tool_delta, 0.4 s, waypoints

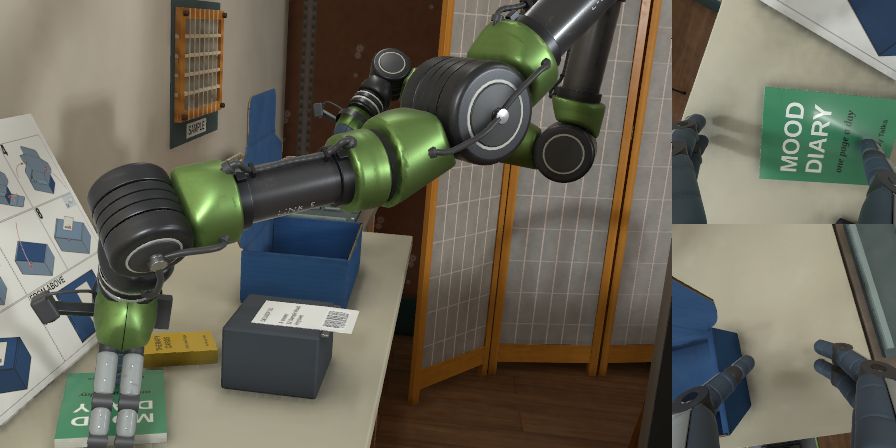R -6 289 1458, -41 91 5, 26 7 96, 65, tips 0 -41 145, 12 41 147, -12 40 147. L -199 393 733, -12 99 -2, -22 -1 97, 126, tips 0 89 137, 12 -87 139, -12 -87 139. Base. Camera 1209, 1 24 97, 100 -6 0

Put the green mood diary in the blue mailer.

R499500500500500500501t500500500i500500500m500500500 L506501450501500500500t500499501i500500500m500500500 B500500500
